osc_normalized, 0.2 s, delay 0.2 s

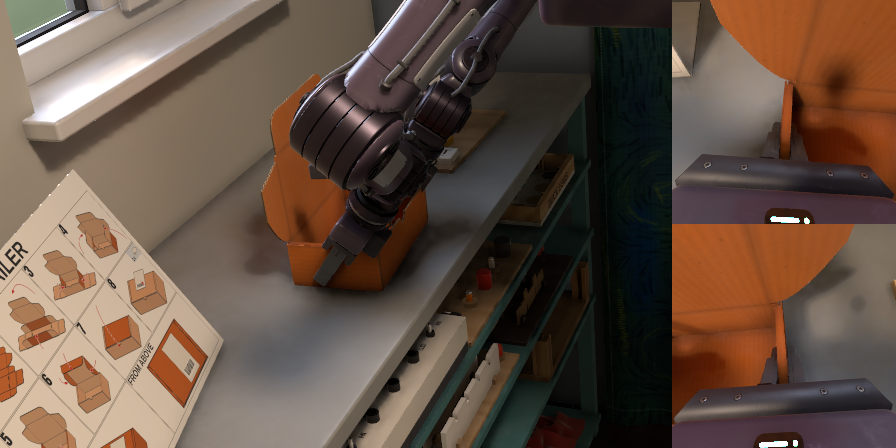R 487 -86 22, 59 8 -80, 13 -99 0, 9. L 461 123 23, 60 8 -80, 14 -99 0, 9. Base. Camera -320 1284 774, 49 -76 -44, -87 -48 -14

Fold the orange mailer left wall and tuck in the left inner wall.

[-0.028, -0.005, 0.141, 0.008, 0.000, -0.002, -0.41, -0.024, 0.000, 0.117, 0.006, -0.001, 0.002, 0.10, 0.000, 0.000, 0.000]
